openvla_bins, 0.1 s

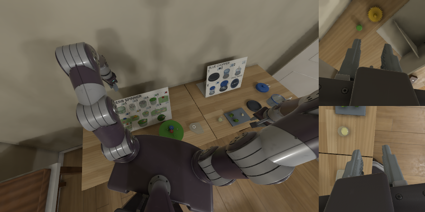R 545 87 593, 29 32 90, 54 72 -43, 34. L -322 -129 756, -1 47 89, 80 53 -27, 36. Base. Camera 871, 0 -51 -86

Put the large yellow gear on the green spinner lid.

128 128 128 128 128 128 92 128 136 141 126 128 128 97 128 128 128
